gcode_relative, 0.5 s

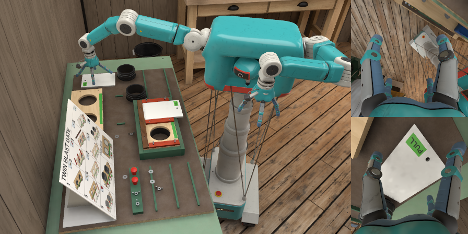R -21 -827 53, -2 3 -100, -96 -29 1, 126, tips 0 -73 124, 93 0 112, 0 73 123, -95 0 109. L 418 27 295, 0 0 -100, 0 -100 0, 126, tips 0 73 123, 73 0 123, 0 -73 123, -73 0 123. Base. Camera 1444 -151 1135, -74 -11 -67, -16 99 2

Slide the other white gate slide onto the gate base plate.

T1 G91 G1 X1.3 Y0.1 Z0.0
